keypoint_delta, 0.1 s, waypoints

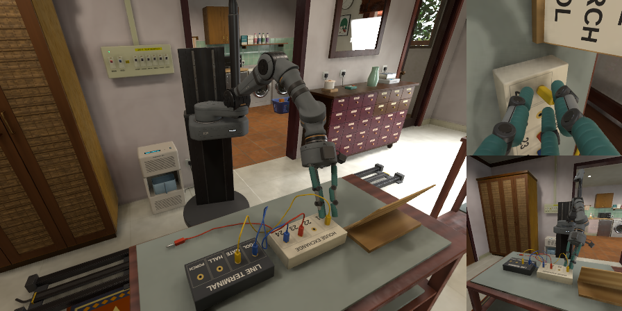R 249 441 502, 3 79 -61, 90 -29 -34, 27. Base. Camera 521, -2 44 90, 100 4 0

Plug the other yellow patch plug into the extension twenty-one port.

R496488519496501501504499498 B500500500
